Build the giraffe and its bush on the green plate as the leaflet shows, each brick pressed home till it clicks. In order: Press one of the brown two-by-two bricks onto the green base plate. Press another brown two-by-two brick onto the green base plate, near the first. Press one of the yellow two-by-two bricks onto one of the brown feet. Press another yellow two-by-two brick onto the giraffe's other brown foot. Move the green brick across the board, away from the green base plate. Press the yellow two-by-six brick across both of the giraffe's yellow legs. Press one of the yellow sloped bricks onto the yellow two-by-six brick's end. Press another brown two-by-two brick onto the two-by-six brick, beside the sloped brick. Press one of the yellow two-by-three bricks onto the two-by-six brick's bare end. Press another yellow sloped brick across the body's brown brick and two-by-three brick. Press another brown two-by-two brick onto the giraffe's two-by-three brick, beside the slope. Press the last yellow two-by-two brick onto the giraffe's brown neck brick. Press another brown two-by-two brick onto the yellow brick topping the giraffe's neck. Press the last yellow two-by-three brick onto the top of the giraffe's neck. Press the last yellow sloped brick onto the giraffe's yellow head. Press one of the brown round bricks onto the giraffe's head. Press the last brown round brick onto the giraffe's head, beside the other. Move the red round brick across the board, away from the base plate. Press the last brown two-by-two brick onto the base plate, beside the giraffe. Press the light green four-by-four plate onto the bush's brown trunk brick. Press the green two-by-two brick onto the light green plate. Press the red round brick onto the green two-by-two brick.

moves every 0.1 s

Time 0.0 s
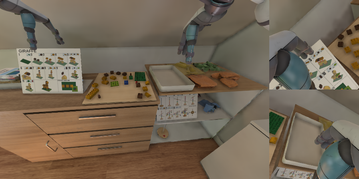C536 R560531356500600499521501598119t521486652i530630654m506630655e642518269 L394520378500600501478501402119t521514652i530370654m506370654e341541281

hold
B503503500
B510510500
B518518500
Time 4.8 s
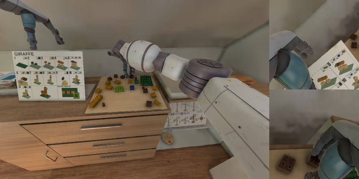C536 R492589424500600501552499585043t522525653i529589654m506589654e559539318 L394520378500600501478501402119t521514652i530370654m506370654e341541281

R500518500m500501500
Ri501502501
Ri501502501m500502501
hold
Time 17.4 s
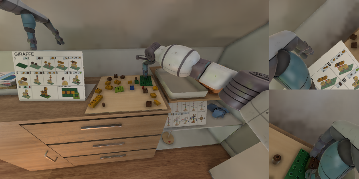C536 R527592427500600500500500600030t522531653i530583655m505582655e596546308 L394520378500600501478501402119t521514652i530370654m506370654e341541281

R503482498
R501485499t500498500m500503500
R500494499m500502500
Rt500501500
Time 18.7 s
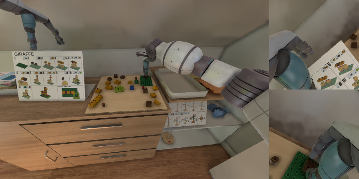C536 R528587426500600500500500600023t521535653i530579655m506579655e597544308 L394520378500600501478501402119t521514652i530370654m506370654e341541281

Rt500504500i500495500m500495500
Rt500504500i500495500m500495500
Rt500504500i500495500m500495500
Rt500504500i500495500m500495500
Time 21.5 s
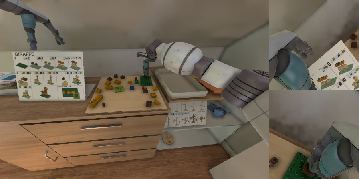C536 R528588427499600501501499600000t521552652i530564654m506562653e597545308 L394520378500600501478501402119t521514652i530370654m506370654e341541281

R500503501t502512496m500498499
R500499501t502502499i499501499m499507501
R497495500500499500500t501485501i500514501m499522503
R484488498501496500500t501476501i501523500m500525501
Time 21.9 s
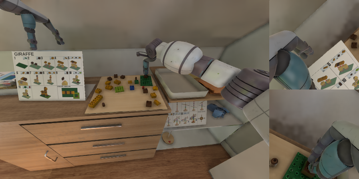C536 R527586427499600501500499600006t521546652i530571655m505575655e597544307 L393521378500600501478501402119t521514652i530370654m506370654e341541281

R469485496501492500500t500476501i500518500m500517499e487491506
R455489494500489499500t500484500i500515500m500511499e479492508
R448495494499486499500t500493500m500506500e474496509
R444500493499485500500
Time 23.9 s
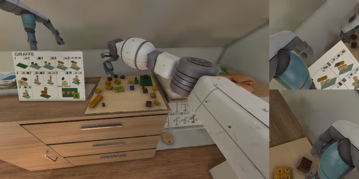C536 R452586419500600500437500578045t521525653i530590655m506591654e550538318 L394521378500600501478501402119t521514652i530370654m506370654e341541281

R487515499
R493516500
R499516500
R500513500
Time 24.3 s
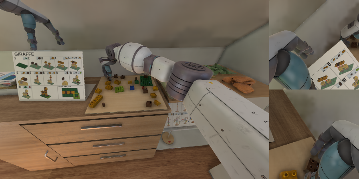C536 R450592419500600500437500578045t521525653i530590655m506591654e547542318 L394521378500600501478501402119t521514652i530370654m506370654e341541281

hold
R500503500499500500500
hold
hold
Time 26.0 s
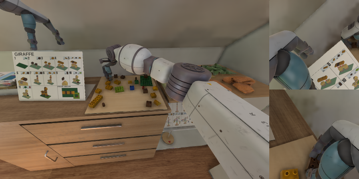C536 R450593419500600500437500578026t521534653i530579654m505581654e547543318 L394521378500600501478501402119t521514652i530370654m506370654e341541281

R500494500
R500488500
R500482500m501491497
R500480500
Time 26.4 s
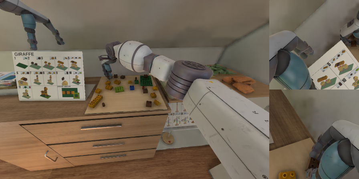C536 R450588419500600500437500578026t521534653i530579654m506581654e547541318 L394521378500600501478501402119t521514652i530370654m506370654e341541281

R499486500e500490499
hold
R500501500500500500500
hold
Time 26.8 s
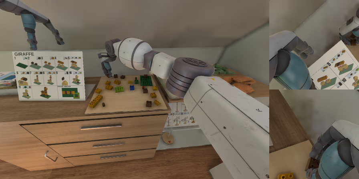C536 R450586419500600500437500578026t521534653i530579654m506581654e546538318 L394521378500600501478501402119t521514652i530370654m506370654e341541281

hold
hold
R516494498500495500500
R533489496500490500500e534494499
R548488496500487500500e546490497
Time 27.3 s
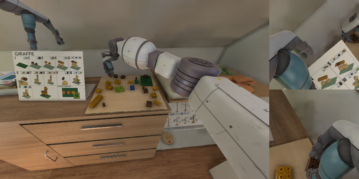C536 R454584418500600500433500575026t521534653i530579654m506581654e554538318 L394521378501600501478501402119t521514652i530370654m506370654e341541281

R552489495500485500500e545496496
R554491495499484500500t505530490e543506494
R553494495499484500500e538509494
R554497495499484500500e535509494
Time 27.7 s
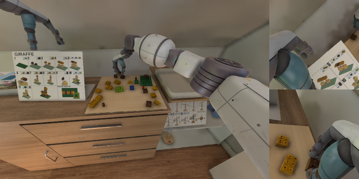C536 R477580415500600501417500556026t521534653i530579655m506581654e571538316 L394521378500600501478501402119t521514652i530370654m506370654e341541281

R554499495499485500500e533507493
R555501495498485500500
R554502495499484500500
R553504495499484499500
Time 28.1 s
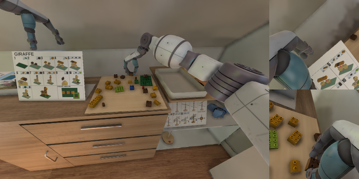C536 R499580413500600501407499537026t521534653i530579655m506581654e584542312 L394520378500600501478501402119t521514652i530370654m506370654e341541281

R553507495499484499500e519506493
R552509495499485499500e516509494
R549512495499486500500
R538520496499488500500
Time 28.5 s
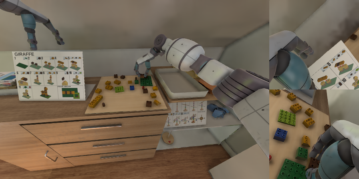C536 R520584410500600501401500516026t521534653i530579655m506581654e592547310 L393521378500600501478501402119t521514652i530370654m506370654e341541281

R525522498499492499500
R511516499499496499500
hold
R500499500
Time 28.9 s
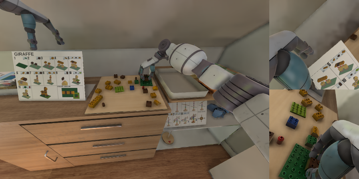C536 R527590409500600500400500508026t521534653i530579655m506581654e593550309 L394521378500600501478501402119t521514652i530370654m506370654e341541281

hold
hold
hold
hold
R501500500
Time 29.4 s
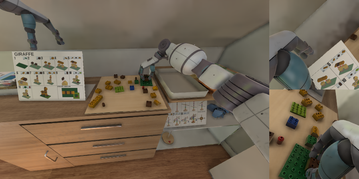C536 R527590409500600500400500508026t521534653i530579655m506581654e593550309 L394521378500600501478501402119t521514652i530370654m506370654e341541281

hold
hold
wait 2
R499502501
R498504501499500501500
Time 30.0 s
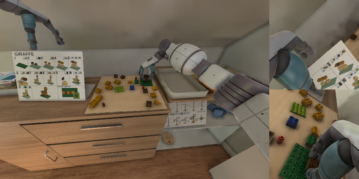C536 R527590409500600500400500508026t521534653i530579655m506581654e593550309 L394521378500600501478501402119t521514652i530370654m506370654e341541281

R498505501
R500504500
hold
R501502499
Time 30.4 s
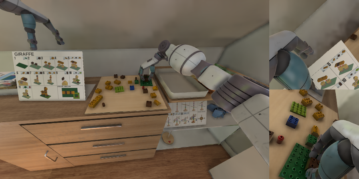C536 R527591409499600499400499508025t521534653i530579655m506581654e592551309 L394521378500600501478501402119t521514652i530370654m506370654e341541281

hold
hold
R501502501
R500502502
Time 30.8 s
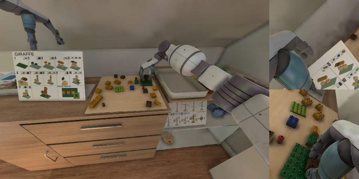C536 R527591409499600499400499508025t521534653i530579655m506581654e593551309 L394521378500600501478501402119t521514652i530370654m506370654e341541281

hold
R499501501
R499502500
R499502499
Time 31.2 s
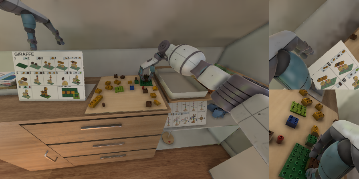C536 R526591410499600499400499508025t522534653i530579655m506581654e592551309 L394521378500600501478501402119t521514652i530370654m506370654e341541281

hold
R500502499
hold
R500503500
R500505501
R500507501
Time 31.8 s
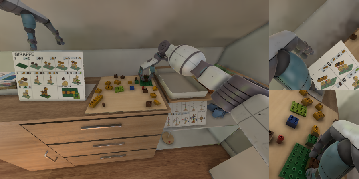C536 R527591410499600500400499508025t522534653i530579655m506581654e592552309 L394521378500600501478501402119t521514652i530370654m506370654e341541281

R500508500
R500510501
R500510501
R500512500
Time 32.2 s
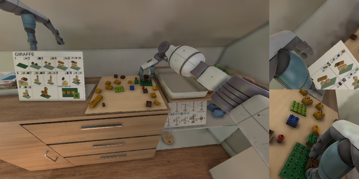C536 R526592410499600500400499508025t521534653i530579654m506581654e592552309 L394521378500600501478501402119t521514652i530370654m506370654e341541281

R500514500
R500515501t503530490
R500502501
hold
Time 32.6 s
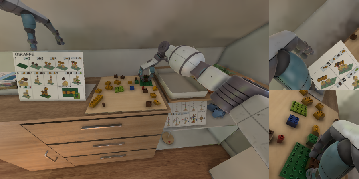C536 R527592410499600499400499508025t521534653i530579655m506581654e592552309 L394521378500600501478501402119t521514652i530370654m506370654e341541281

hold
hold
hold
hold
R501502500t502520495i499487496m500494498
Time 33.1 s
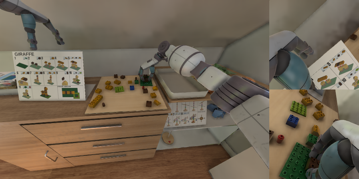C536 R527592410499600499400499508026t521534653i530579655m506581654e592552309 L394521378500600501478501402119t521514652i530370654m506370654e341541281

R501501500t500505499i500497499m500499499
Rt500499500i500501500m500501500
R500500500
Rt500499500m500501500
R500498500i500501500
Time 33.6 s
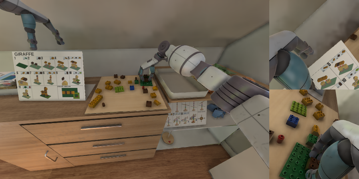C536 R527592409499600499400499508030t521532653i530581655m506583654e592552309 L394521378500600501478501402119t521514652i530370654m506370654e341541281

R501493500t500497500i500503500m500504500
R499487500500501501500t500493500i500509500m500507500
R492483496500505501500t501492500i500509500m500507500
R483484492500509500500t501496500
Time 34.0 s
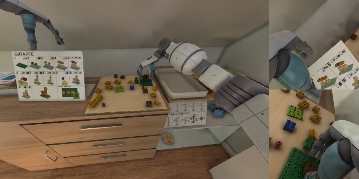C536 R525587409498600499401498511042t521526653i530589655m506589654e593551309 L394521378500600501478501402119t521514652i530370654m506370654e341541281

R476489490500513500500i499502500
R472494488500517500500e516498493
R471498487500518500500e517497492
R470498487501518500500e514497493
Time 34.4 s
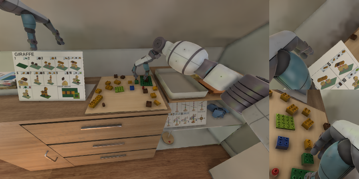C536 R513584404500600499407500536045t521525653i529591655m506591654e599549306 L394521378500600501478501402119t521514652i530370654m506370654e341541281

R470499487501518501500e510497496
R470498487500519501500e507493497
R470500487500519501500e503492499
R470499487501518501500e500490501
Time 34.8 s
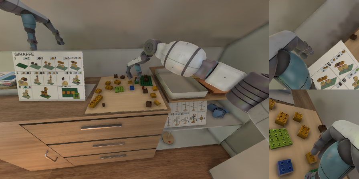C536 R500584399499600500420499560045t521525653i529591655m506591654e601547305 L394521378500600501478501402119t521514652i530370654m506370654e341541281

R470499487501518500500
R470499487500518500500
R470500487500518501500
R470499488500518501500
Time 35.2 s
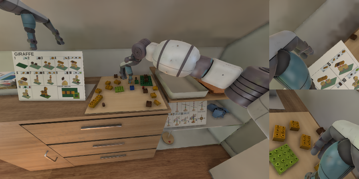C536 R488583393499600500439499579045t521525653i529591655m506591654e599542307 L394521378500600501478501402119t521514652i530370654m506370654e341541281

R470500487500518500500
R470500487500518500500e478488509
R471500487500519500500
R470499487500519500500
